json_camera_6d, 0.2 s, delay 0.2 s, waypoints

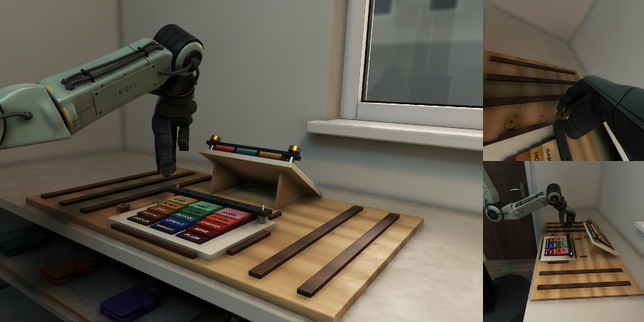R -158 12 837, -3 98 20, -19 -21 96, 17, tips 20 37 148, 30 74 150, 8 74 150, -14 52 68. Camera 277, 3 -98 -20
{"arm": {"position": [-0.158, 0.012, 0.837], "rotation": [-0.982, 0.009, -0.191, -0.189, -0.205, 0.960], "gripper": 0.017, "thumb": [0.020, 0.037, 0.148], "index": [0.030, 0.074, 0.150], "middle": [0.008, 0.074, 0.150], "ring": [-0.014, 0.052, 0.068]}}

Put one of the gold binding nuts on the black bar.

{"arm": {"position": [-0.147, 0.012, 0.835], "rotation": [-0.961, 0.025, -0.274, -0.273, -0.203, 0.940], "gripper": 0.003, "thumb": [0.021, 0.047, 0.145], "index": [0.029, 0.070, 0.148], "middle": [0.008, 0.070, 0.148], "ring": [-0.014, 0.051, 0.068]}}
